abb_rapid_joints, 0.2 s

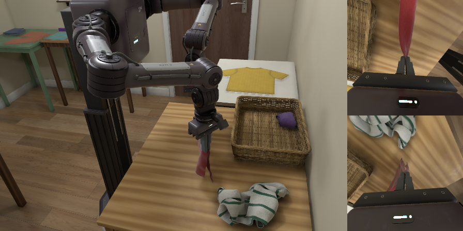R joints 85 55 -100 102 -77 -6 173, 455 -262 192, 0 0 -100, -59 -81 0, 2. L joints 92 15 -109 110 -71 -5 113, 358 9 193, 0 -1 -100, -95 -33 0, 2. Torso joints 825. Base. Camera 620 -1000 820, -29 79 -54, 95 30 -8
T_ROB_R: MoveAbsJ [84.6,55.1,-99.6,102.2,-76.7,-6.0,172.6], vmax, fine, tool0;
T_ROB_R: g_MoveTo 2.3;
T_ROB_L: MoveAbsJ [91.8,14.8,-109.0,109.7,-71.5,-4.8,112.9], vmax, fine, tool0;
T_ROB_L: g_MoveTo 2.2;
Set_torso [824.9];
Set_base [0.0,0.0,0.0];

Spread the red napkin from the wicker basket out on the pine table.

T_ROB_R: MoveAbsJ [84.6,55.1,-99.7,102.2,-76.7,-6.0,172.6], vmax, fine, tool0;
T_ROB_R: g_MoveTo 3.9;
T_ROB_L: MoveAbsJ [91.8,14.8,-108.9,109.5,-71.6,-4.7,112.9], vmax, fine, tool0;
T_ROB_L: g_MoveTo 0.0;
Set_base [0.0,0.1,0.0];
